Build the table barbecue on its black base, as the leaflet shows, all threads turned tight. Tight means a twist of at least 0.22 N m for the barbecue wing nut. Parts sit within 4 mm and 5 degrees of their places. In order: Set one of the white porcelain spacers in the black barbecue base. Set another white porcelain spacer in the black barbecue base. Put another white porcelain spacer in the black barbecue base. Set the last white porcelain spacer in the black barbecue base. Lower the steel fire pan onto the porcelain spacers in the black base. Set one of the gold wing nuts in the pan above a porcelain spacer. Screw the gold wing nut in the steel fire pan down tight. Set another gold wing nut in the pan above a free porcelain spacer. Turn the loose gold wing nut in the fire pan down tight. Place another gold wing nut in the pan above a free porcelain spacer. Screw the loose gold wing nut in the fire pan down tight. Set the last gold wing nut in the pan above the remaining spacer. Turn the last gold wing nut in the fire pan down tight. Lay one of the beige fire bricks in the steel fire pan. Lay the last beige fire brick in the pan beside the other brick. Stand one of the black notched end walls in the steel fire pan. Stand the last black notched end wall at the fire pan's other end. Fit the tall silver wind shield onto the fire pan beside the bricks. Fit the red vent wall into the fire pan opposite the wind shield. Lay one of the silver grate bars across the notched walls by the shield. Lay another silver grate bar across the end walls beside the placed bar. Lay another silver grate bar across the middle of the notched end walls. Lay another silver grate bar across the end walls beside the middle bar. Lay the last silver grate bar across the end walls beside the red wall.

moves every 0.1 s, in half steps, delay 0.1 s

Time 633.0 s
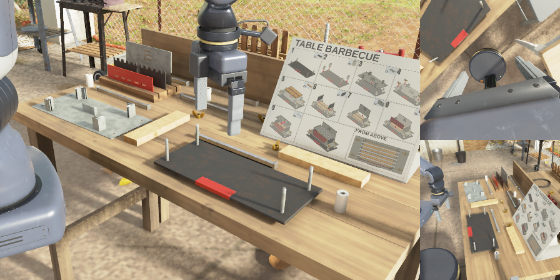C527 R503586430499600500547501412110e427490425

hold
B503503505
B511510516
R500500502 B521520531
B530529546
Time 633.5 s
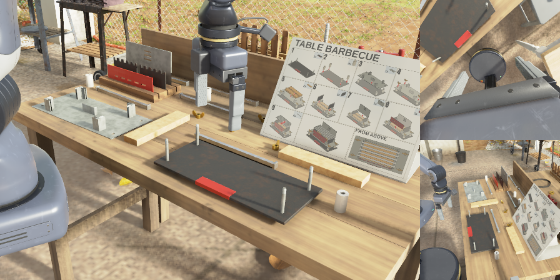C527 R504586437499600501550501413110e428490428

B537535556
B541540564
B542542567
B540541564
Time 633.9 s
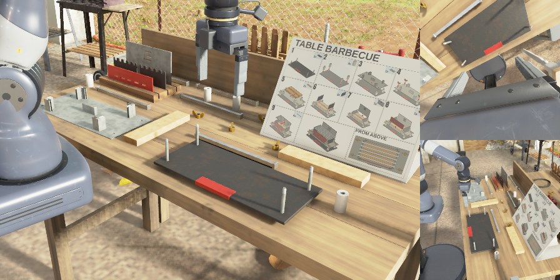C527 R505586480499600500564501424110e431490455

B537536557
B531530548
B522522535
B512512520
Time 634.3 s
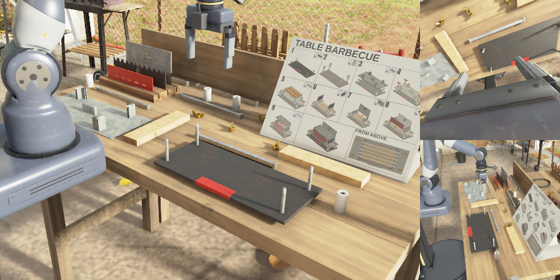C527 R499586520499600500576500435110e430490484

hold
hold
hold
hold
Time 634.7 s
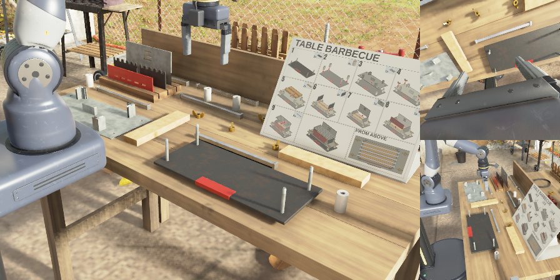C527 R497586523499600500577501437110e429490490

hold
hold
R515506485500508500460
R535516466500518500460
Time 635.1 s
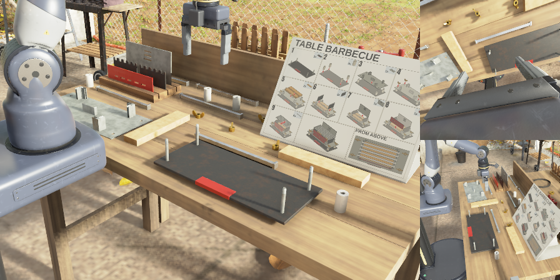C527 R497586523499600500577501436110e429490490

R557526448500528500460
R570532434500536500460
R578536425500540500460
R582540422500542500464
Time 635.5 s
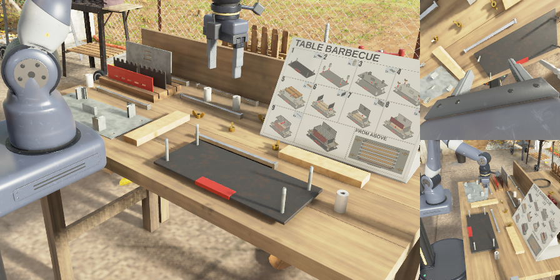C527 R509592514499600500563501423081e438493489

R582540422500542498500
R583540420498542498500
R582540422498542500500
R584544423498542500500
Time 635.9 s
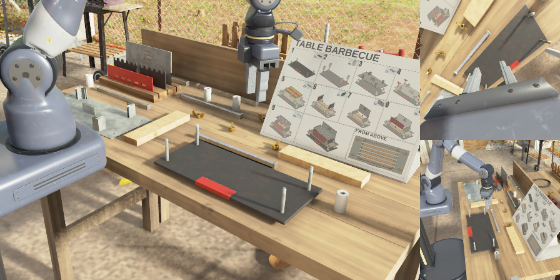C527 R530602494499600500531501405045e454500485

R582544424500540498500
R582544424500542498500
R582546422498542500500
R582548424498542500500
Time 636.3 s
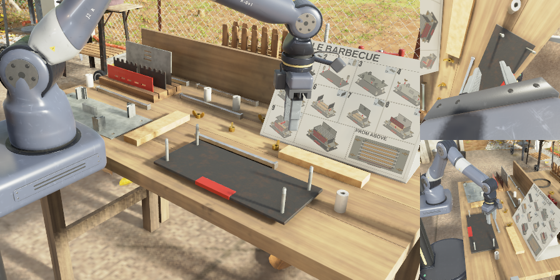C527 R546611480499600501504501400045e471513479

R580550424500542498500
R577552427500540498500
R572556435498536498500
R559556446498530498500
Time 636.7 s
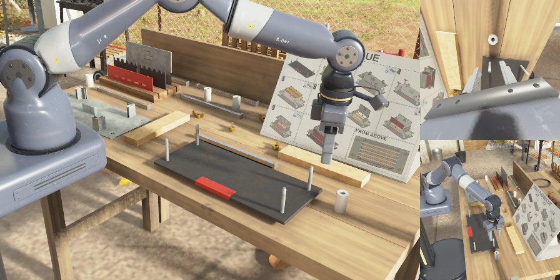C527 R566624461498600501469500405045e485533470

R537548465500520498500
R517536485500508500500
R507518495498502500500
hold
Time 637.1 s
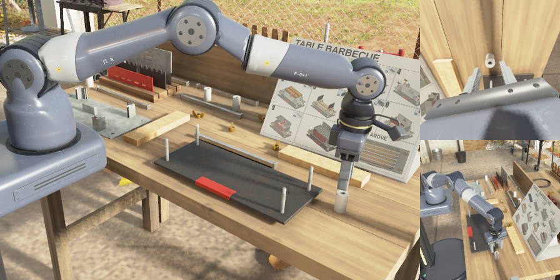C527 R573634455498600501458500409045e493552466

hold
hold
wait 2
R496498501
R496496501
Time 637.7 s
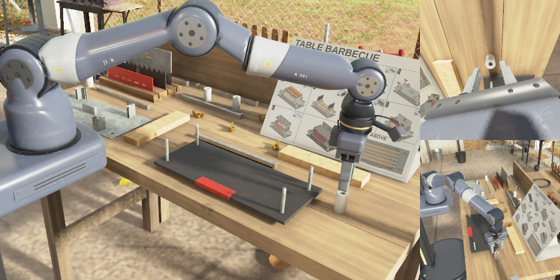C527 R574634455499600500458500409045e493553466

hold
hold
hold
R496512499500512498494
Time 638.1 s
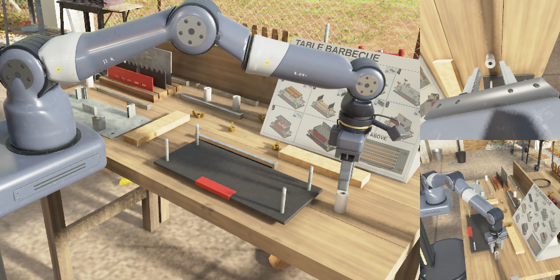C527 R573634455499600500458500409045e493552466

R496526499500520498500
R498538500500518500500
R498542500500512500500
R498538502
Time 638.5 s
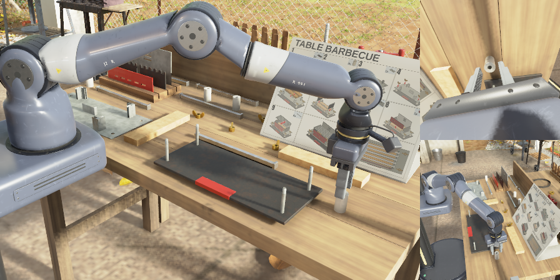C527 R573640455499600500447500415039e493554466

R498530502
R500516500
R498504500
hold
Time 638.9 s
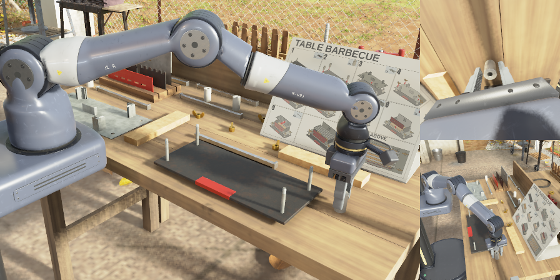C527 R573646455499600500446500416039e494558466

R498496502500500498461
hold
R498498500
hold
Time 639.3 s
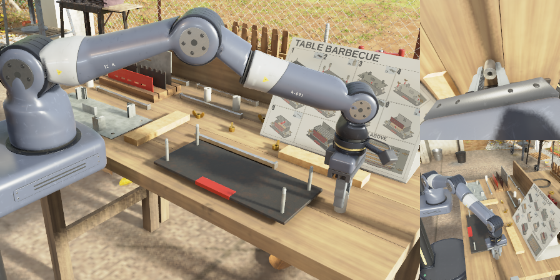C527 R573646455500600501446501416025e494557466

hold
hold
R496476501
R493452505500502500500
R481428515500504500500
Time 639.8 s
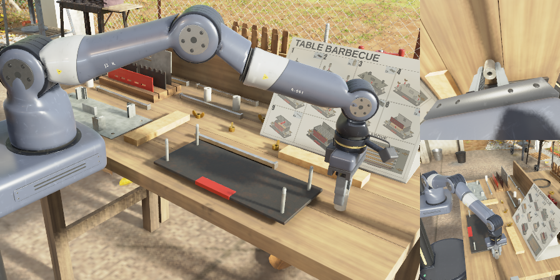C527 R573644455500600501446501416025e494556466

R466416526500508500500
R454412536500510500500
R447420543500512500500
R449444541500512500500
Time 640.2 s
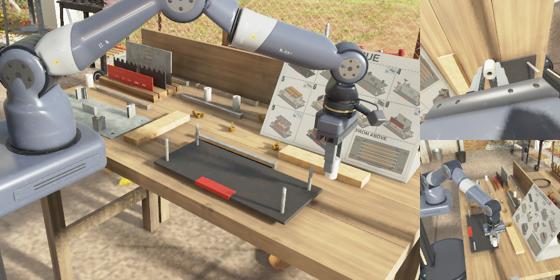C527 R565625461501600500441501419025e487537469

R457464534500510500500
R473494521502506502500
R488512510
R495512503
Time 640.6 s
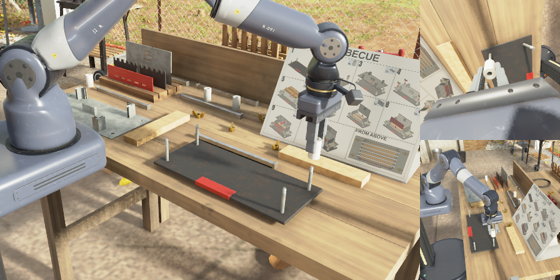C527 R558620467500600501436500423025e480525473

hold
R498498500
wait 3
R500512500498500498500
R500526498
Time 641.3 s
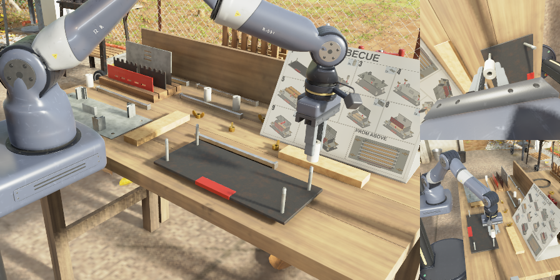C527 R557621467500600501436500423025e481526473

R498526500
R498518500
R498508500
hold
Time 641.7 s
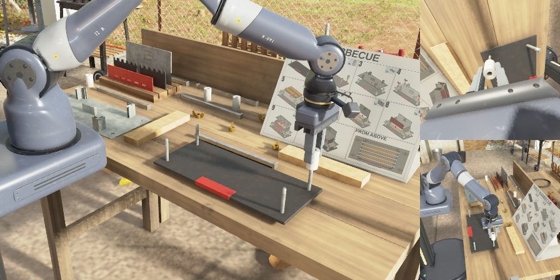C527 R558626467501600500436501423025e482528473

hold
hold
R498518500
R498540500
R498554500
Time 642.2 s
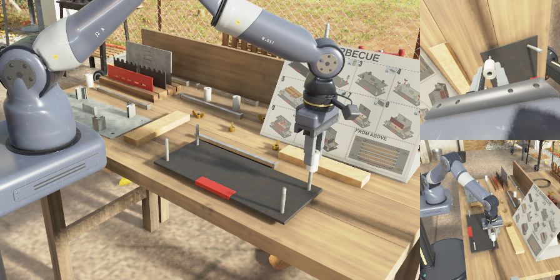C527 R558628467501600500436501423025e483528472

R500554500
R498540500
R498524500
R498512500
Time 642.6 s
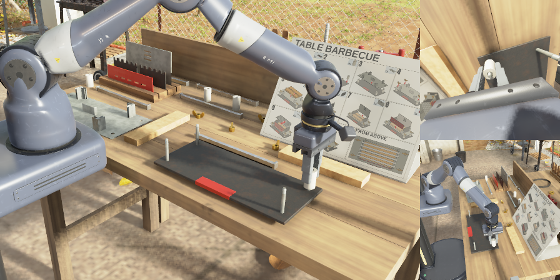C527 R558639467501600500436501423025e486534472

hold
hold
R498500500500500500511
hold
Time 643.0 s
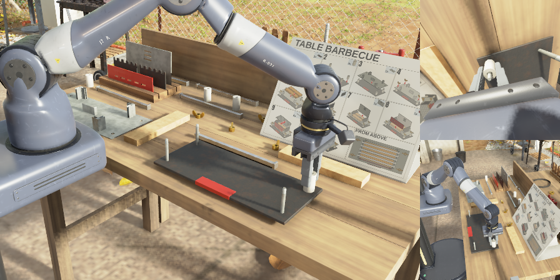C527 R558641467501600500436501423025e486535472

hold
hold
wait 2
R500470500
R498444500
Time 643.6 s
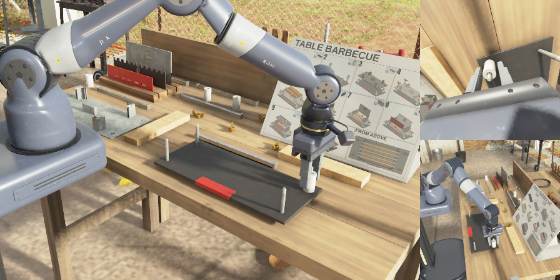C527 R557641467501600500436500423036e486535472

R497432506
R493436513500500500509
R489442535
R482452560
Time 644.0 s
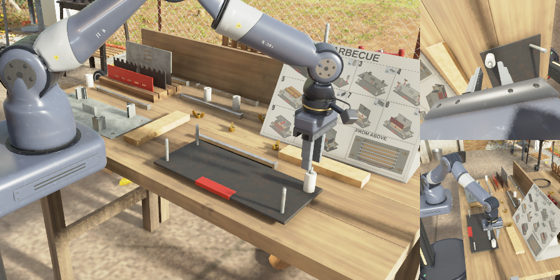C527 R557628468501600500436501423039e482528473

R474464591
R470472610
R468480620
R466486622
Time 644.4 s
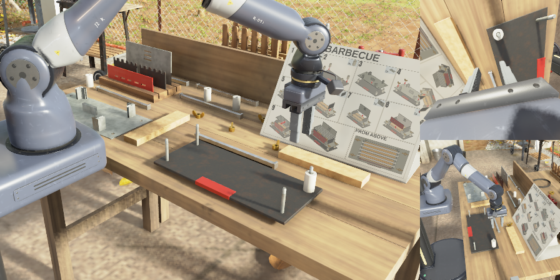C527 R553620483501600500436500423045e477520482

R466492622
R468496624
R468500622
R466504622
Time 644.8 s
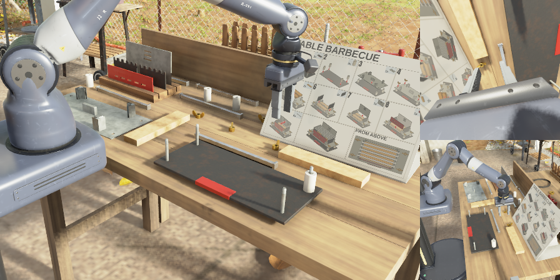C527 R545618514501600499436500423045e472517495

R466506620
R466508622
R468510620
R468512622
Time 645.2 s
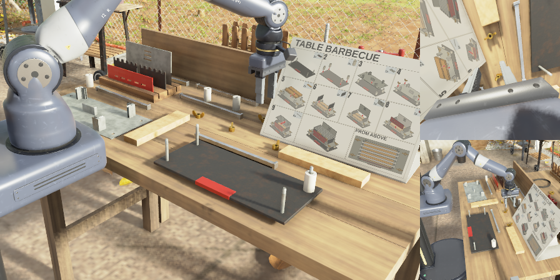C527 R538619541501600499436500423045e470520509

R469514618
R467518618
R466522620502500502500
R469524618
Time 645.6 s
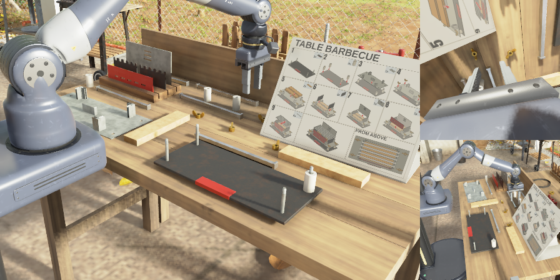C527 R531622564500600499436500423045e468527523

R471530608
R473536595
R483536564
R492532531
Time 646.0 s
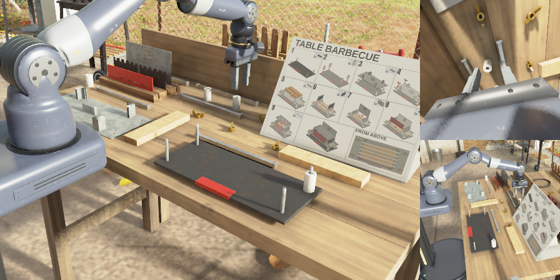C527 R524629589499600499436499423045e467542537

R497518507
hold
hold
R500498498
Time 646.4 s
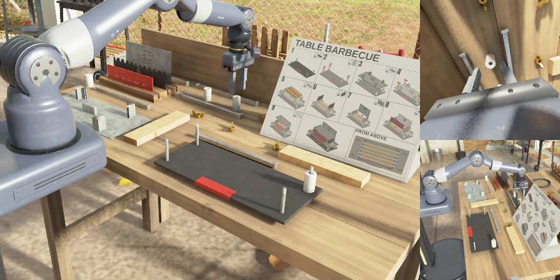C527 R522635596500600499436499423045e466546539

R500500498500500500493
R499514496
R499528496
R499536496
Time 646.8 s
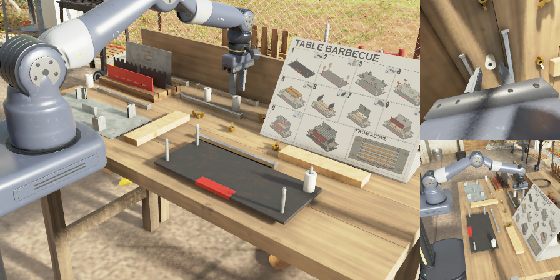C527 R522637596499600499436499423038e467547539

R500536498
R500532498
R498526498
R498512498
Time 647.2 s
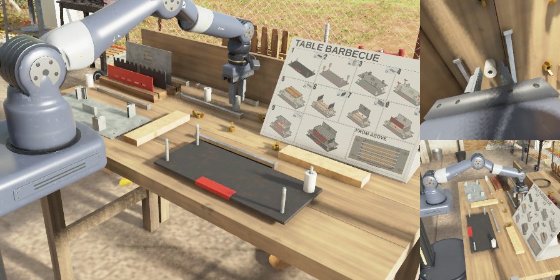C527 R523645595499600499436499423038e468551540

hold
hold
R500498498502500500462
hold
hold
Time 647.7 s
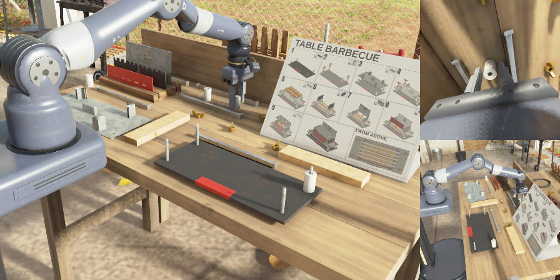C527 R522646595499600500436499423035e468552540

R498498500
hold
hold
hold
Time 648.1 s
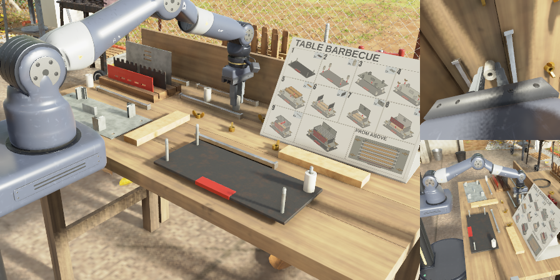C527 R522646595499600500436500423024e468552540

hold
hold
hold
R501500496
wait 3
R497480493
R493460484
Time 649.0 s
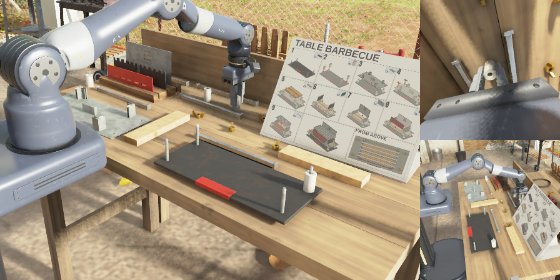C527 R523646595499600500436500423024e468552540

R485446462
R475444438
R465442416
R460446404
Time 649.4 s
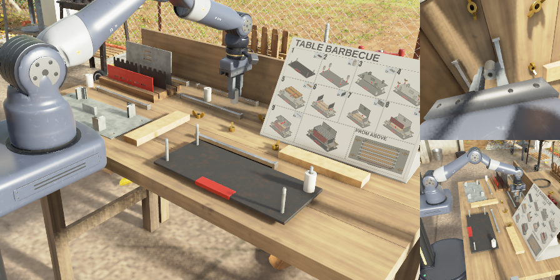C527 R520636588500600500436500423024e465537535

R458452400
R457458398
R457462396
R456464394
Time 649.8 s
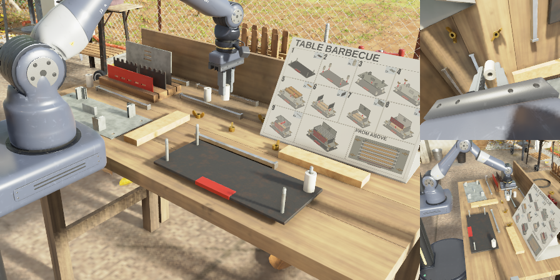C527 R511625566500600501436500423024e458516521

R456468392
R456472394
R455478395
R457484398
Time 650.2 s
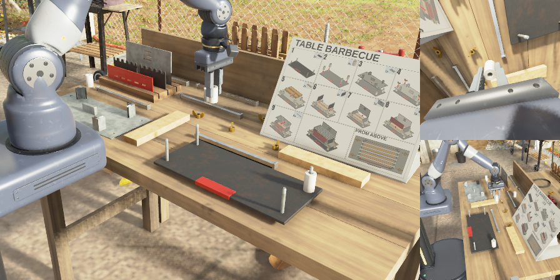C527 R502618543500600501436500423024e449502507

R463496409
R471510427
R484522458
R493526482
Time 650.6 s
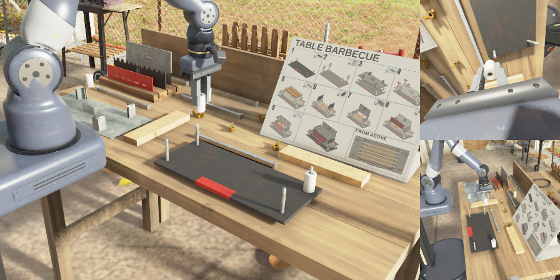C527 R494617523499600501436500423024e442496497

R497516493
hold
hold
R500500500
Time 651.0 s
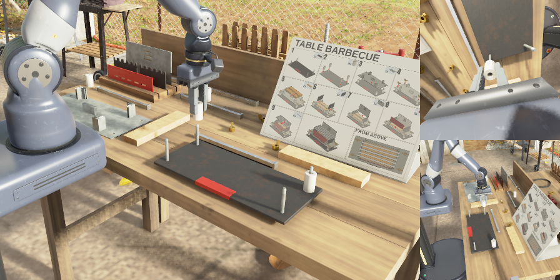C527 R493621520499600500436500423024e444497497

R500502500
R500512502
R497524504
R498524502
R498518500
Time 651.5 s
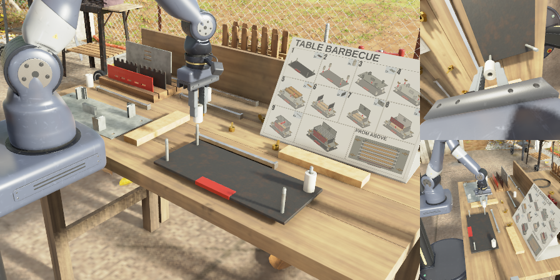C527 R493623521499600500436500423024e446498498

R500510498
hold
hold
hold
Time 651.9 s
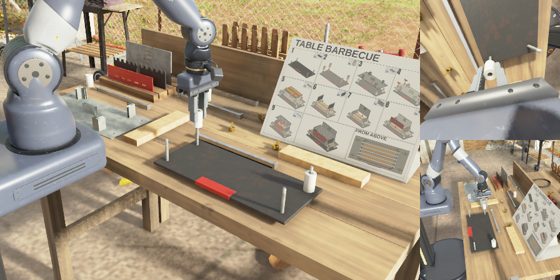C527 R493626521499600500436500423024e448499499

R500518500
R500540500
R500554500
R500554500
R500542498
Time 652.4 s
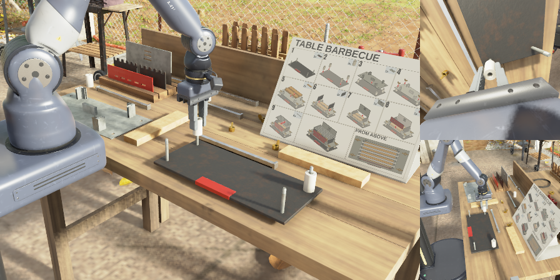C527 R493634521499600500436500423024e453503501

R500526498
hold
R500502500
hold
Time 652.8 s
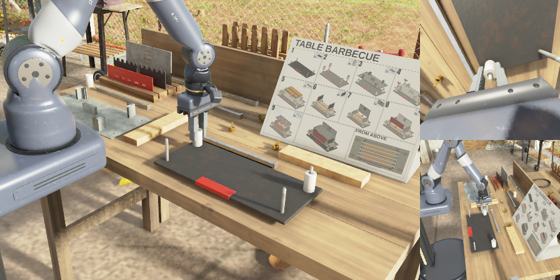C527 R493640521499600500436500423024e457506503

hold
R500500500500500500512
hold
hold
hold
